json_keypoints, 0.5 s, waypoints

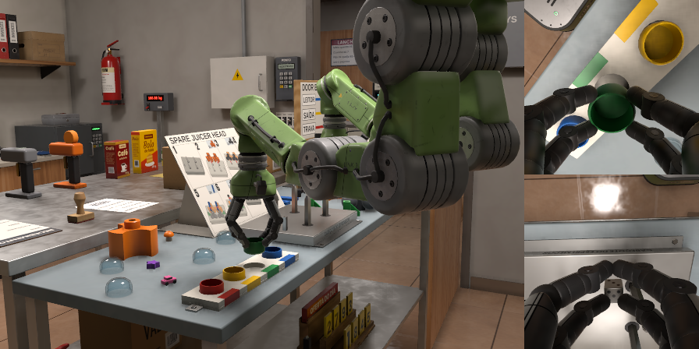R 431 -429 995, 0 1 -100, 0 100 1, 0, tips 18 -5 146, 18 8 146, -18 13 147, -18 -9 147. L 467 -68 935, 0 0 -100, 77 64 0, 25, tips 19 21 146, 18 -21 145, -18 -21 145, -18 22 146. Base. Camera -87 897 1241, 48 -87 -15, -88 -48 -2
{"right": {"points": [430.3, -429.5, 1114.8, 430.6, -438.8, 994.7, 430.7, -418.8, 994.8], "thumb": [18.3, -5.0, 146.1], "index": [18.4, 8.0, 146.0], "middle": [-18.4, 13.1, 147.3], "ring": [-18.4, -9.3, 147.4]}, "left": {"points": [467.1, -68.2, 1055.2, 484.4, -53.4, 935.3, 449.8, -82.5, 935.2], "thumb": [18.7, 20.5, 145.7], "index": [18.4, -20.7, 145.4], "middle": [-18.4, -20.8, 145.5], "ring": [-18.4, 21.6, 145.7]}, "base": [0.0, 0.0, 0.000]}

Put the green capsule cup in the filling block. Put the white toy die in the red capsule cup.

{"right": {"points": [429.8, -429.1, 1115.4, 430.1, -438.4, 995.3, 430.2, -418.4, 995.4], "thumb": [18.3, -2.3, 144.8], "index": [18.4, 4.4, 144.2], "middle": [-18.4, 5.5, 144.2], "ring": [-18.4, -2.1, 144.4]}, "left": {"points": [466.7, -68.0, 1026.5, 478.4, -57.8, 906.5, 455.0, -77.5, 906.5], "thumb": [18.4, 14.0, 143.5], "index": [18.4, -8.4, 141.3], "middle": [-18.4, -8.7, 141.4], "ring": [-18.4, 8.7, 141.4]}, "base": [0.1, -0.2, 0.000]}
